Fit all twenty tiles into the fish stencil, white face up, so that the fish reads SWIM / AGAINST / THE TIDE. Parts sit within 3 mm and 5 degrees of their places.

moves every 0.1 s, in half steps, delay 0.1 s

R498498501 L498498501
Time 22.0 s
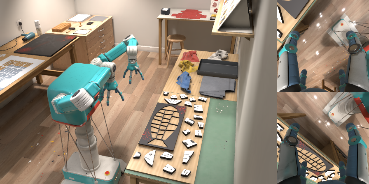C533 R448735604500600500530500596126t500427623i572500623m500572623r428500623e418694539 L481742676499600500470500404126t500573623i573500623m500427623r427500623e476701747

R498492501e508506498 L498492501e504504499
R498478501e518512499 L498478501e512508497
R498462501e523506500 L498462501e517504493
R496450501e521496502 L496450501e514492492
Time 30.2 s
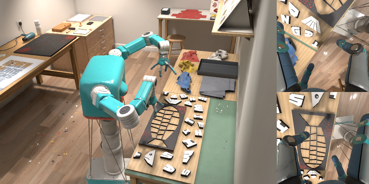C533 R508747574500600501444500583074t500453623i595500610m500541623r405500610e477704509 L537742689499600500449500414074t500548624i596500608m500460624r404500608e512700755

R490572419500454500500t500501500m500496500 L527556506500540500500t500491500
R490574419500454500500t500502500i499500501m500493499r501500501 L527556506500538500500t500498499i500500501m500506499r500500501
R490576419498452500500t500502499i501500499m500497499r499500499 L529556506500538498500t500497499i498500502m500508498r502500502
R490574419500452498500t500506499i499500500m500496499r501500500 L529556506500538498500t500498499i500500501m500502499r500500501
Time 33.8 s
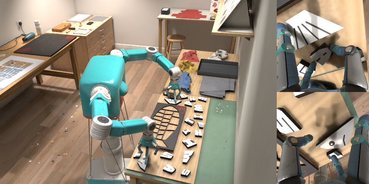C533 R503787534500600500402500518064t500461623i592500612m500539623r408500612e446708498 L557797694500600500400500496048t500530623i593500612m500469623r407500612e515730751

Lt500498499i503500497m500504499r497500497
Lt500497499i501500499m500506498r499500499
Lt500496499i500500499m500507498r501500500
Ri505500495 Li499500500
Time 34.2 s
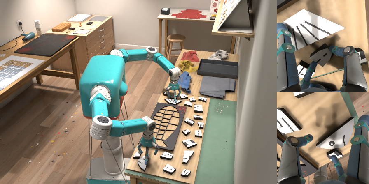C533 R503787534500600500402500518064t500461623i592500612m500539623r408500612e446708498 L557798694500600500400500496045t500529623i592500612m500471623r408500612e515730751

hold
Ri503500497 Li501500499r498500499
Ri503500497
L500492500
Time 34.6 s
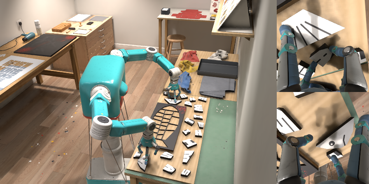C533 R503787534500600500402500518064t500461623i593500612m500539623r408500612e446708498 L557798694500600500400500496044t500528623i588500615m500471623r411500615e515730751

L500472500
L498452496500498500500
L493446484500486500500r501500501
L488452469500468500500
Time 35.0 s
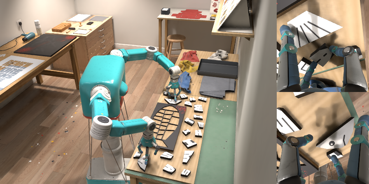C533 R503787534500600500402500518064t500461623i592500612m500539623r408500612e446708498 L557791693500600500400500494044t500529623i588500616m500471623r409500613e516726751

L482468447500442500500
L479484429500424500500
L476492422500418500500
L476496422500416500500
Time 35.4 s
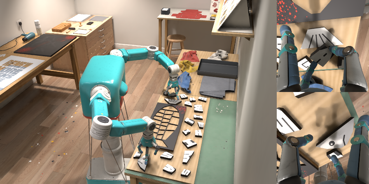C533 R503787534500600500402500518064t500461623i592500612m500539623r408500612e446708498 L553786681500600500413500451044t500529623i588500616m500471623r410500614e520726743

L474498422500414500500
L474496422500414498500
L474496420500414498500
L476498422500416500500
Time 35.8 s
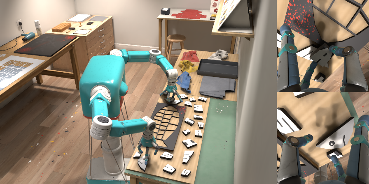C533 R503787534500600500402500518064t500461623i592500612m500539623r408500612e446708498 L548786664500600500459500409044t500529623i588500616m500471623r410500614e524729729

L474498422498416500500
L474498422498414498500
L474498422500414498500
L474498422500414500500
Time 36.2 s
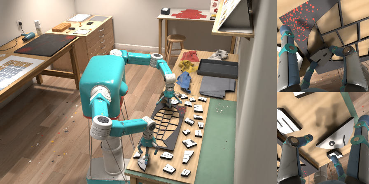C533 R503787534500600500402500518064t500461623i592500612m500539623r408500612e446708498 L543786649500600500513500401044t500529623i588500616m500471623r410500614e525730718

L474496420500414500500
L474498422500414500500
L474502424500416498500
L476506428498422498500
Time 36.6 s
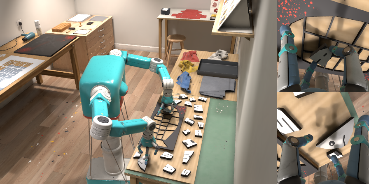C533 R503787534500600500402500518064t500461623i592500612m500539623r408500612e446708498 L538786632500600500570501428044t500529623i588500616m500471623r410500614e524732702

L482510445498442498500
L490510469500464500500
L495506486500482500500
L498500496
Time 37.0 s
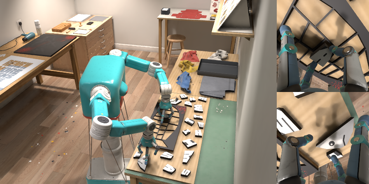C533 R503787534500600500402500518064t500461623i592500612m500539623r408500612e446708498 L535788620500600500594500465044t500529623i588500616m500471623r410500614e520734690

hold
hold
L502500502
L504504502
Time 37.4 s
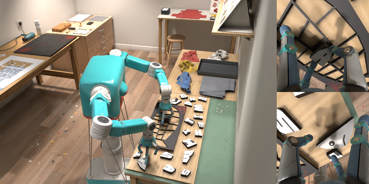C533 R503787534500600500402500518064t500461623i592500612m500539623r408500612e446708498 L535789619500600500595500468044t500529623i588500616m500471623r410500614e520734690

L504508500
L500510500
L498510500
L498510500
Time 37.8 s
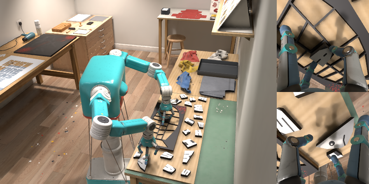C533 R503787534500600500402500518064t500461623i592500612m500539623r408500612e446708498 L535791619500600500595500468044t500529623i588500616m500471623r410500614e520735690

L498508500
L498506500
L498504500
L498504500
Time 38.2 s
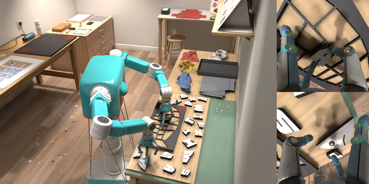C533 R503787534500600500402500518064t500461623i592500612m500539623r408500612e446708498 L535793619500600500595500468044t500529623i588500616m500471623r410500614e520736690

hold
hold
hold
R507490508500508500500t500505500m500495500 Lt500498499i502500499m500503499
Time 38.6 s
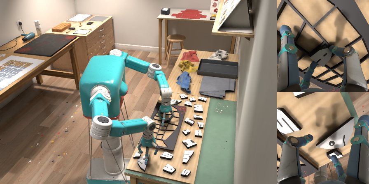C533 R503787534500600500402500518064t500461623i592500612m500539623r408500612e446708498 L535794619500600500595500468044t500529623i588500616m500471623r410500614e519736689

R517484517500520500500 Lt500499500i501500500m500500501
R532486528500536500500t500505500 Lt500501500m500498500
R545494539500552500500t500502500m500498500 L500496500t500503500m500497500
R556498548500564498500t500504499i502500498m500495499r498500498 L500484500t500504500m500496500
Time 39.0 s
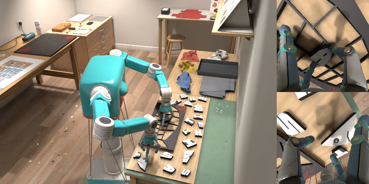C533 R509785538500600500407500537055t500466623i592500612m500534623r408500612e454713499 L535794619500600500595500468047t500530623i587500616m500470624r410500614e519736689

R562498553500570498500t500502500i504500497m500498500r496500497 L500470504500498500500t500499500m500500499
R564496557500572500500t500504499i502500498m500495499r498500498 L500466522500490500500t500499500i505500496m500501500r497500498
R564498557498574500500t500499501i504500496m500500501r496500496 L501468544500478500500r495500496
R564498557498574500500 L508480580500460500500i504500497r496500497
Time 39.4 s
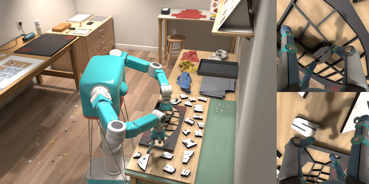C533 R522785550500600500438499579048t500469623i592500612m500531622r408500612e470722504 L535789622500600500596500473049t500531623i588500616m500469623r409500614e522734695

R562498555500572500500i505500495m500502501r495500495 L510492608500446500500r497500497
R562498555500572498500 L509498622500438500500i503500497r497500497
R564498555498574498500e568516551 L509498624500438500500i503500497
R564496555500574500500i503500497r497500497 L509498624500438500500i504500497
